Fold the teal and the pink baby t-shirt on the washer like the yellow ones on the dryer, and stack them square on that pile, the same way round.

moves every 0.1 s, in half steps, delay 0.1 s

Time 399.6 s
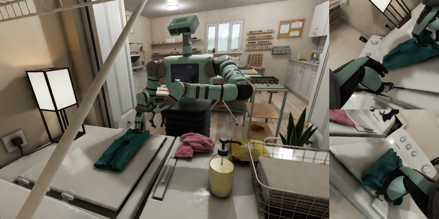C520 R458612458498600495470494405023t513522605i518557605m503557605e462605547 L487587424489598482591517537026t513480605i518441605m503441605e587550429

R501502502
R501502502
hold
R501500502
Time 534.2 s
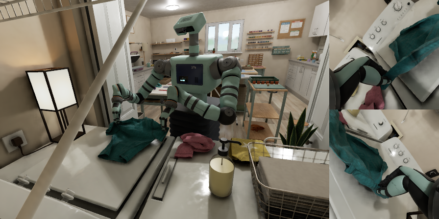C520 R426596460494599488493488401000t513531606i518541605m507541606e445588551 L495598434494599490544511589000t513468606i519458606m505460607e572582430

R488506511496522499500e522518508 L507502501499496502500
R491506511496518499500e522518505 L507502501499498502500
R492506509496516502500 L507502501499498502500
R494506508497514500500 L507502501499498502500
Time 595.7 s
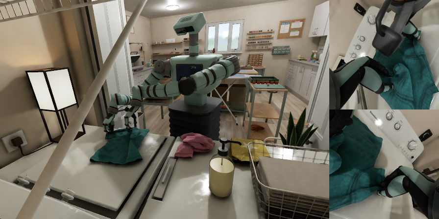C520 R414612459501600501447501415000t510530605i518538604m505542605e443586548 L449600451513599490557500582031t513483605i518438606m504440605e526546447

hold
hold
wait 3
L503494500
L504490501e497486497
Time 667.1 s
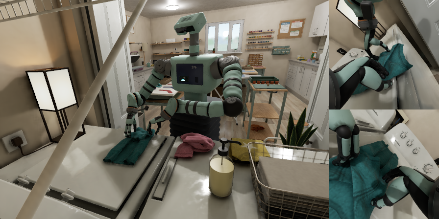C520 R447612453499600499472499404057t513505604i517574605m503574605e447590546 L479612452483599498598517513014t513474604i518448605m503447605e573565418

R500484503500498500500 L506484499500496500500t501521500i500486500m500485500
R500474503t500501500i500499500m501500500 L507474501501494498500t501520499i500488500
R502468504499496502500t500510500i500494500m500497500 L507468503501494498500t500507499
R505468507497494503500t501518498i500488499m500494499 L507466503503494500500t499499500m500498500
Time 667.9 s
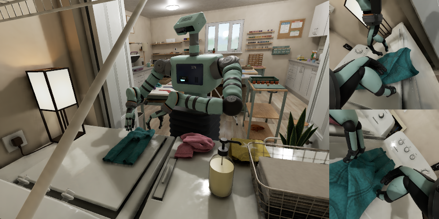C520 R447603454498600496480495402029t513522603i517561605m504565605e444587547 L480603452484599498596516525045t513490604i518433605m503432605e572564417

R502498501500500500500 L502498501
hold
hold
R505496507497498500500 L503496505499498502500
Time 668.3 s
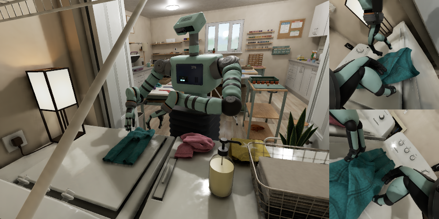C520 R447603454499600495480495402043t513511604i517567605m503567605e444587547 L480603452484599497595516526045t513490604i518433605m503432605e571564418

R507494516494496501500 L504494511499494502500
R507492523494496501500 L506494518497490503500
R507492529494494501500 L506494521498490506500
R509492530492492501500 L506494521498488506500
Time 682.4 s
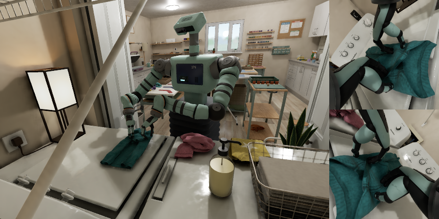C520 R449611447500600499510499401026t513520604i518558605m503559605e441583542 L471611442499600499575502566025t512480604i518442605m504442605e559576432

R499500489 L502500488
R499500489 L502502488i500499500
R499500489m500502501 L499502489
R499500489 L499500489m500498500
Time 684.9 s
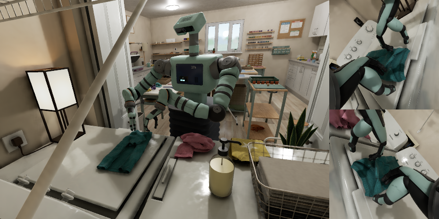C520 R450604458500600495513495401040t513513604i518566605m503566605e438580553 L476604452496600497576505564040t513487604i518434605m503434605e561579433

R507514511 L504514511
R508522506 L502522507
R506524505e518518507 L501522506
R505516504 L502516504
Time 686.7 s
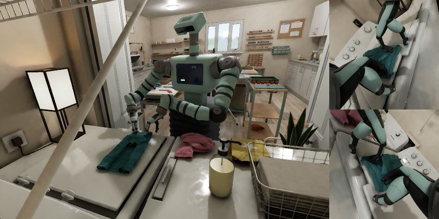C520 R451612461501600491513491401040t512513604i518566605m503566605e443585559 L476612455493600494577509563040t513487604i518434605m503434605e562581435

L503502500
Rm500499500
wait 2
Rt500505500i500495500m500495500 Lt500495500i500507499m500505500
hold
Rm500495500
Rt500504500i500496500m500495500 Lt500496500i500505500m500504500
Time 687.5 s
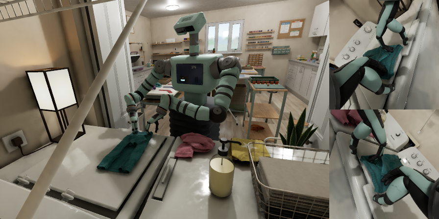C520 R451612461501600491513491401035t512514604i518562605m503562605e443585558 L476612454493600494577509563033t513484604i518438605m503437605e563581435

Rt500504500i500496500m500495500 Lt500496500m500504500
Rt500504500i500496500m500495500 Lt500496500i500505500m500504501
Rt500505500i500496500m500495500 Lt500496500i500505500m500504501
Rt500505500i500496500 Lt500496500i500506500m500504501
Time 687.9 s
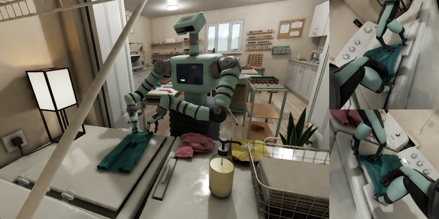C520 R451612461501600491513491401028t512517604i518558605m503558605e443585558 L476612454493600494577509563026t513479604i518442605m503441605e563581435

Rt500505500i500496500m500496500 L502504501t500496500i500506500m500505500
Rt501500500i500496500m500496500 Lt500496500i499507500m500505500
Ri500496500m500496500 Lt500496500i499507499m500505500
Ri500495500m500496500 L504504501t500496500i500508499m500505500
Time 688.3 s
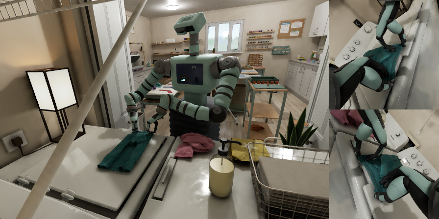C520 R451612461501600491513491401021t512520605i518554605m503554605e443585559 L476612454493600494577509563017t513475605i518446606m503445605e562581435

Ri500495500m500496500 L504504501t499496500i500503499m500505500
Ri500495500m500496500 Lt499495500m500505500
R500502503t499500500i500494500m500496500 Lt500495500m500505500
Ri499494500m500496501 L503502503t500495500m500499500
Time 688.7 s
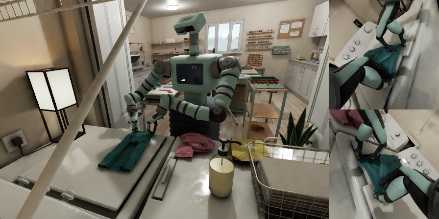C520 R451612460502600491513491401018t513519605i518550606m503550605e443585558 L476612454493600494577509563008t513471605i518450606m503450605e562581435

Ri499493499m500495500 Lt500494500m500499500
Ri500492498m500495500 L503504500t500494500
Ri500492498m500494500 Lt500494499
R500502503m500495500 L503502500t500494499i500501500
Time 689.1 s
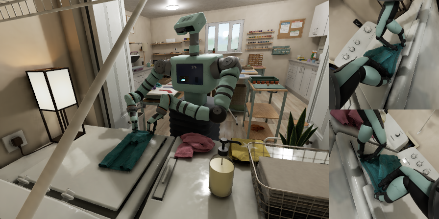C520 R451612461501600491513491401013t513519605i518544606m503546605e443585559 L476612454493600494577509563003t513465605i518450605m503450605e562581435

Rt500507499i499498499m500499499 L503502500500498500500t501489496i499507498m500503499
Rt501518496i499493497m500496498 Lt502481491i499513495m500506498
Rt502526492i498488494m501493496 Lt502476487i499517493m500508497
Rt502525491i498487493m501492496 Lt502477488
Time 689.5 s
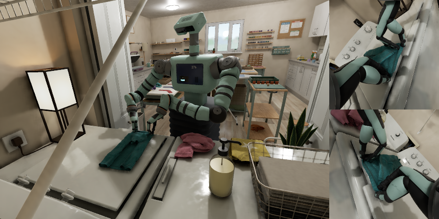C520 R451612461501600491513491401004t513523604i517537604m503543604e443585559 L476612454493600494577509563000t513462605i518450605m503451604e562581435

R500502500t502524491m500493497 L503502500
R501502498t502524491i497486492 L501504498
R503502497i497485492m500494498 L498502499t503486492
R502502494t502525490m501494498 L497500497
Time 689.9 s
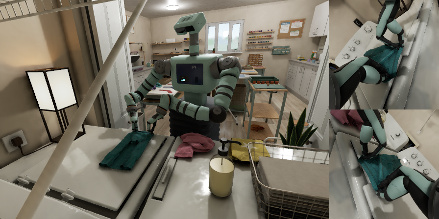C520 R451612461501600491513491401000t513527604i518539604m503538603e443585558 L476612454493600494577509563000t512453601i518457603m503454603e562581435

Rm501494498 L498502496
R501502496m501494497 L498502496
R502502494t502526490 L498500496
L498502496
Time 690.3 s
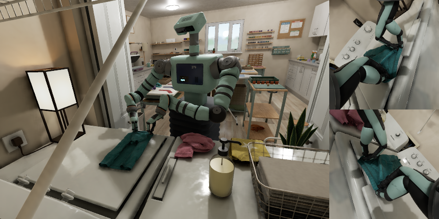C520 R451612460501600491513491401000t513527604i518538604m504537604e443585557 L475613454493600494577509563000t511453601i518458603m503454603e562581435

R501502496 L498502496
R502502494 Lm501504499
Rm500493497 L498502496
R504502495 L498502496
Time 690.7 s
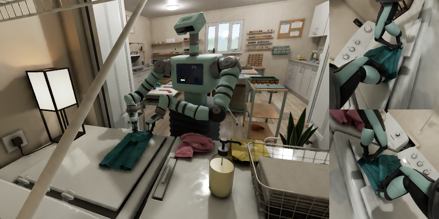C520 R451612459501600491513491401000t513527604i518539604m504537604e443585556 L475613453493600494577509563000t511453601i518458603m503454603e561580435

L500502497i499508496
R503502497
L501504498i498508496
hold
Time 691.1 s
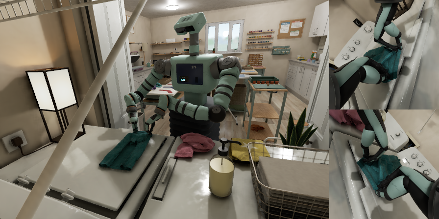C520 R451612458501600491513491401000t513527605i518539604m505537604e443585556 L474613453493600494577509563000t512453601i519459603m503455603e561580435

hold
R503500500 Lt504487493
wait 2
R501500496 L501502496
R499500492 L499502492
R500500490 L499502489
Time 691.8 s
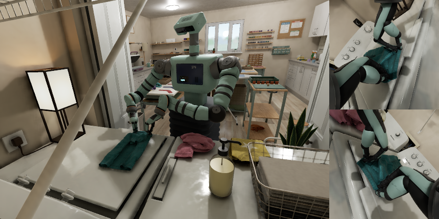C520 R451612458501600491513491401000t513527605i518539604m505537604e442585555 L474613452493600494577509563000t511453601i517459603m503455603e561580435

R500500490 L500502490
R498500490 L500502490
R499500492 L500502490
R499500492 L500502490
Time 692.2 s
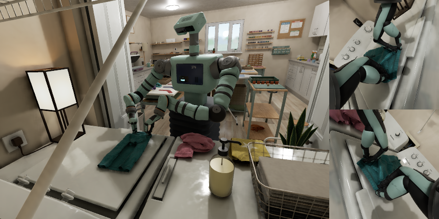C520 R451612456501600491513491401000t513527605i518539604m505537604e442585553 L473613451493600494577509563000t511453601i517459603m503455603e561579434

R499500492 L499502489
R500500490 L499502489
R500500490 L500502490
L501502493
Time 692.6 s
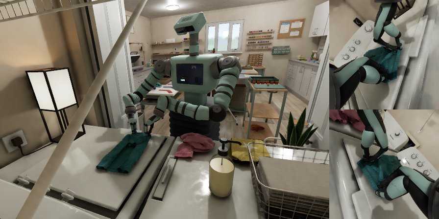C520 R450612454501600491513491401000t513527605i518539604m505537604e442585551 L473613449493600494577509563000t511453601i517459603m503455603e561579433

hold
hold
hold
R501500498 L504498498t504491495i500506498m501502500
L506492499t502507501i500495501m500494501
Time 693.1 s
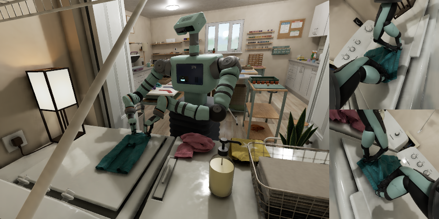C520 R450612453501600491513491401000t513527605i518539604m505537604e442585551 L473613448493600494577509563000t511453601i517459603m503455603e561578433

L504486501t502524504i501483503m500488502
L504484501t501529504i500481502m500484502
L504484501t502528505i500482502m500486502
L504484501t500516501i499491500
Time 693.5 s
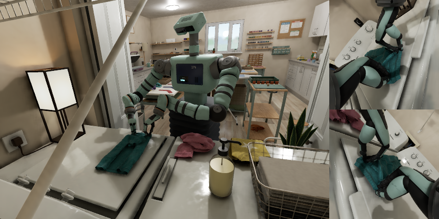C520 R450612453501600491513491401000t513527605i518539604m505537604e442585551 L473611448493600494577509563011t512469603i518446605m503444605e561578433

hold
hold
hold
Lt500501500
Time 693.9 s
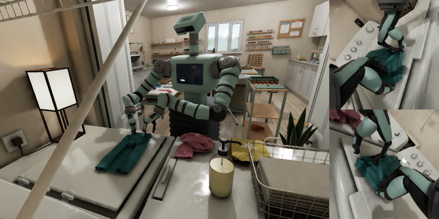C520 R450612453501600491513491401000t513527605i518539604m505537604e442585551 L473609448493600494577509563035t512484604i518437605m503437605e561578433

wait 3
L503498503
L503502505499500502500
L505504507497500503500
L507504508497500503500
L508504506497500503500
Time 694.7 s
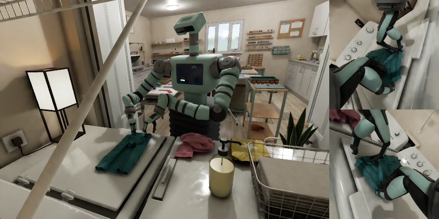C520 R450612453501600491513491401000t513527605i518539604m505537604e442585551 L474610449492599493577510563035t512485604i518437605m503437605e562579433

L506502505
hold
L502498501
hold
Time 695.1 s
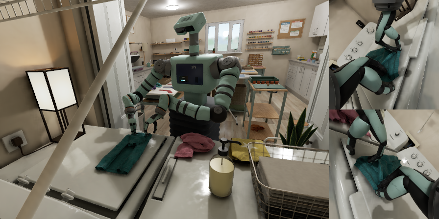C520 R450612453501600491513491401000t513527605i518539604m505537604e442585551 L474611450491599492577512563035t512485604i518437605m503437605e563580434

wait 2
L503500500
L503502500
L502502501
L502502501
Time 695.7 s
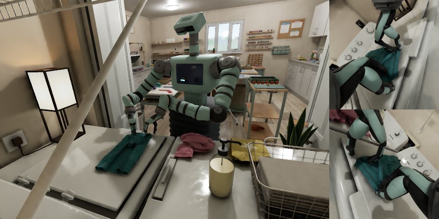C520 R450612453501600491513491401000t513527605i518539604m505537604e442585551 L474611450491599492577512563035t512485604i518437605m503437605e563580434

L503502500
L501502498
hold
L503502500
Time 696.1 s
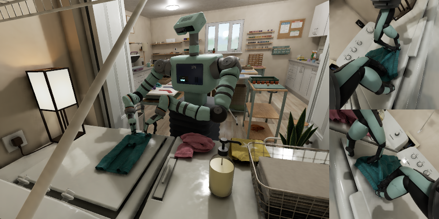C520 R450612453501600491513491401000t513527605i518539604m505537604e442585551 L474612450491599492577512563035t513485604i518437605m503437605e563580434

hold
L501504498
hold
L503504500499500502500
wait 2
Lt500497500i500503500m500503500
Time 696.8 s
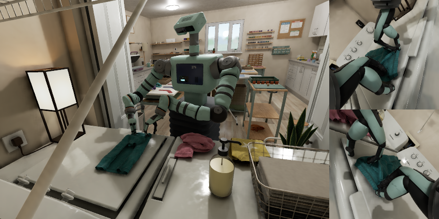C520 R450612453501600491513491401000t513527605i518539604m505537604e442585551 L474612450491599492577512563035t513485604i518437605m503437605e563580434

Lt500495500i500505500m500505500
Lm500505500
Li500505500m500505500
Lt500495500i500505500m500505500
Li500505500m500506500
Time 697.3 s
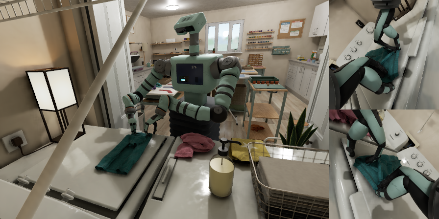C520 R450612453501600491513491401000t513527605i518539604m505537604e442585551 L474612450491599492577512563028t513483604i517442605m503442605e563580434

Lt500495500i500505500m500506500
Lt500495500i500505500m500506500
Lt500495500i500505500m500506500
L501502498t500495500i500505500m500506500
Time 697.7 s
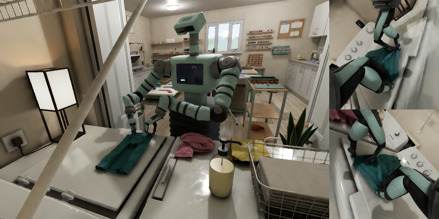C520 R450612453501600491513491401000t513527605i518539604m505537604e442585551 L474612450491599492577512563019t513479605i517448605m503449606e563580434

Lt500494500i500506500m500506499
Lt500494500i500506500m500507499
L503504503t500494500i500506500m500506500
Lt500494500i500507499m500506500
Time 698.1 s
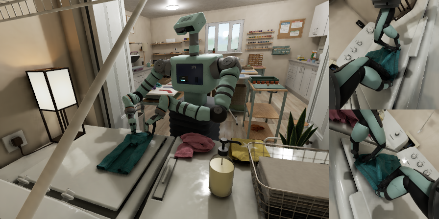C520 R450612453501600491513491401000t513527605i518538604m505537604e442585551 L474612449490599492577512563007t513474605i518454606m503455606e563580434

Lt500494500i500507498m501500500
Lt500493499
L503502500t500495499i500502499m501502499
L503502500t501487496i499508497m500506498
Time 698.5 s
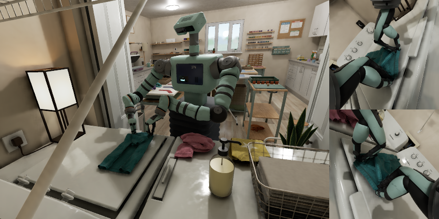C520 R450612453501600491513491401000t513527605i518538604m505537604e442585551 L474612450490599492577513563001t513470606i518458605m504456606e563580434

Lt502479491i498514494m500509496
Lt503472487i497517491m501511495
hold
L503504500
Li497518491
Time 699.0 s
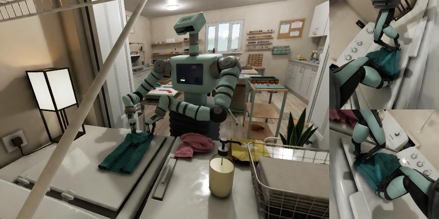C520 R450612453501600491513491401000t513527605i518538604m505537604e442585551 L474612450490599492577513563000t513470605i518459605m502461604e563580434

L500502500
L498502499
L500504497
hold
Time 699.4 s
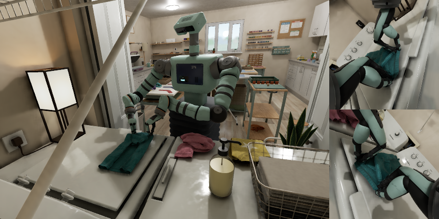C520 R450612453501600491513491401000t513527605i518538604m505537604e442585551 L474612449490599492577513563000t513470605i518459605m502462604e562580434

L501504498
L500504497
hold
L500504497
L500502497
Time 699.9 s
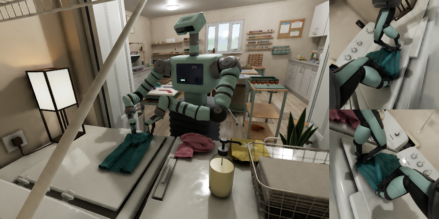C520 R450612453501600491513491401000t513527605i518538604m505537604e442585551 L473612449490599492577512563000t513470605i518458605m502462604e562580434

L500504497
hold
L501502498
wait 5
R503496505 L503498503
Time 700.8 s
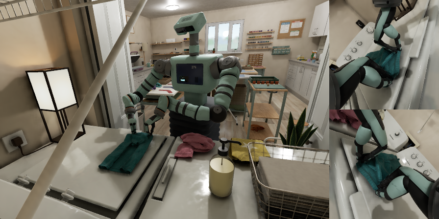C520 R450612453501600491513491401000t513527605i518538604m505537604e442585551 L473612449490599492577512563000t513470605i518458605m503463604e562580434

R506492512499502502500 L505494507498500499500
R506486515497502503500m499493496 L506488512498498499500
R506482518497502503500 L507482513500498497500
R506478518497502503500 L506476512498498496500
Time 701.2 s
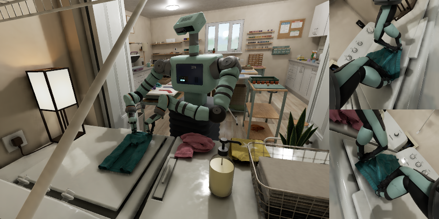C520 R450610455500600490512490401000t513527605i518538604m504537605e442585553 L473611450491599492576512564000t512468605i518458605m504466602e562580435

R504476514497502503500t502526489 L505472509497498497500
R504472508 L506468505497498497500
R503466503499500502500 L504464501
R500458500 L504460498
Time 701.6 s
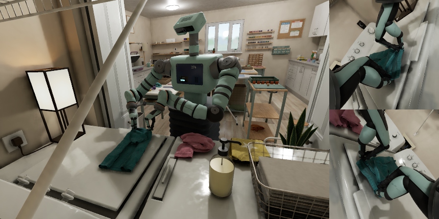C520 R451605458498599488511489401000t513528605i518539604m504537604e441584555 L474605452494599490576511564000t512468605i518458605m504466602e559581437

R498454499 L504456498e489488494
R501454496 L502456494
R499454492502500501500e485484477 L500456490
R498456483 L498456483
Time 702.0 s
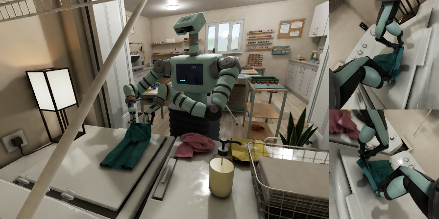C520 R450596457498599488512489401000t513528605i518539604m504537604e437579553 L474596451494599490576511565000t512468605i518458605m504466602e557579436

R497458475 L496458476501500498500
R494460469 L494460469e492468475
R494462467501500498500 L492464465e494464469
R493466464 L492468462e498470477
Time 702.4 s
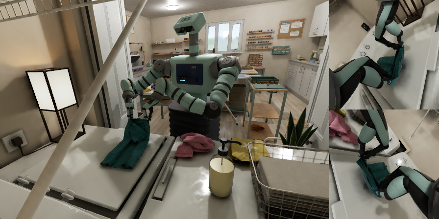C520 R448587451498599489512490401000t513528605i518539604m504537604e434575546 L473587445495599490576510565000t512468605i518458605m504466602e555574433

R495470462 L493472464502500501500e498478483
R495474465 L495476465
R495480468502500501500 L495480468500500500500
R494482469 L494482469
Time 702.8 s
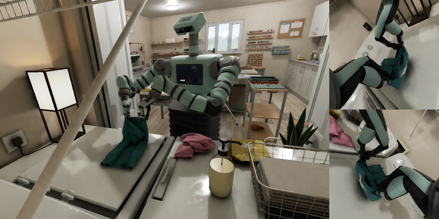C520 R447582443498599490512490401000t513528605i518539604m504537604e432571537 L470582437495599491576510565000t512468605i518458605m504466602e555569429

R492484468 L494484469500500500500
R494486469 L494488469
R495488471500500500500 L495488471500500500500
R497490472 L496490473
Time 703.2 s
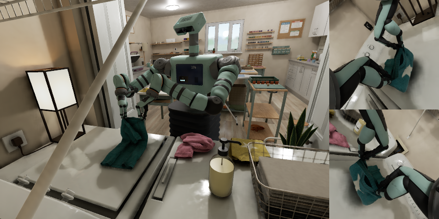C520 R444579436498600491512491401000t513528605i518539604m504537604e432567530 L468580430495600492576509565000t512468605i518458605m504466602e554566427

R497492475 L497492475502500501500
R496492479500500500500 L498494477
R497494482 L498494483
L500496490500500500500
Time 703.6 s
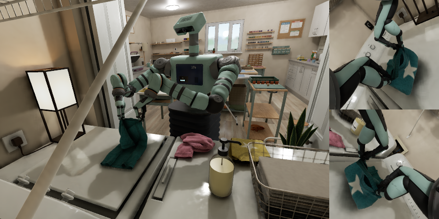C520 R443578430498600491512492401000t513528605i518539604m504537604e433565524 L467579424495600492576508565000t512468605i518458605m504466602e555563425

R501496498
hold
hold
hold
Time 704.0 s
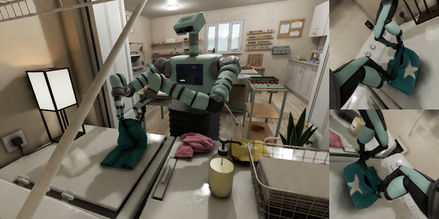C520 R443578430498600491512491401000t513528605i518539604m504537604e433565523 L467579424495600493576508565000t512468605i518458605m504466602e555563425

hold
hold
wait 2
R500500490 L500498490
R496502479 L499502479
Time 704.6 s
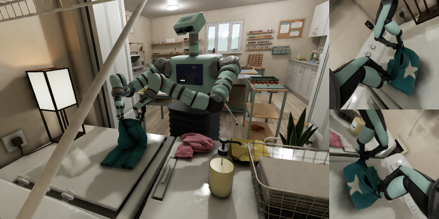C520 R443578430498600491512491401000t513528605i518539604m504537604e433565523 L467579423495600493576508565000t512468605i518458605m504466602e555563425

R495504471499500502500 L495504471497500500500
R494506467 L494504467
R493508464497500500500 L493506464496500502500
R493510461496502502500 L493510461
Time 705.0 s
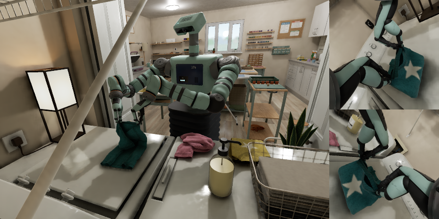C520 R441580423498600491512491401000t513528605i518539604m504537604e435564518 L465580417496600491576509565000t512468605i518458605m504466602e555562424

R493514458 L493514458
R491516457496500502500 L491516457497500503500
R490518458496500502500 L491518457495500503500
R491520460495500503500 L491520460
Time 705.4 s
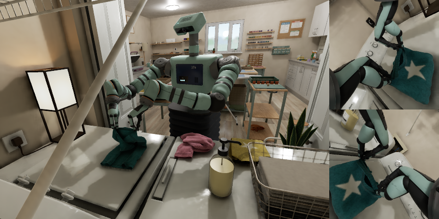C520 R439584414498599489512489401000t513528605i518539604m504537604e439564511 L463584408494599490576511564000t512468605i518458605m504466602e556561423

R493524461493500502500 L493522461496500502500
R491526464 L492524462495500503500
R491528467496500502500 L492528465495500503500
R492532468495500503500 L494532469495500503500
